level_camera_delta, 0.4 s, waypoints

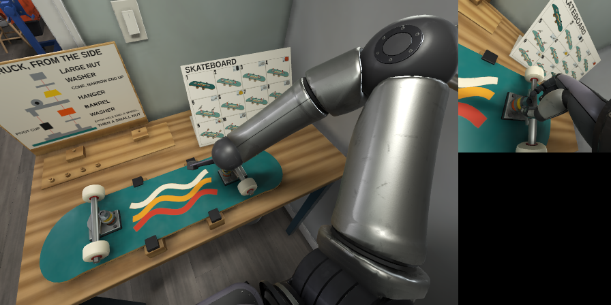R -7 513 356, 0 100 -1, 6 1 100, 15, tips 13 20 105, 13 59 105, 6 37 62, -8 34 56. Base. Head -25 52. Camera 636, 0 79 62, 100 0 0

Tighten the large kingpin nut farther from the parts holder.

R499500499501388501499t500500500i500500500m500500500r500500499 B500500500
